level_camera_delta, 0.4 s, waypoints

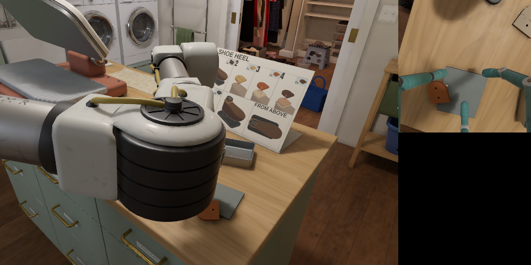R 8 460 589, 0 100 0, 70 0 72, 69, tips 0 -41 199, 36 21 200, -35 21 200. Base. Camera 543, 2 51 86, 100 -4 0

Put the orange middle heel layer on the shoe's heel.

R536535422499474500501t500500500i500500500m500500500 B500500500
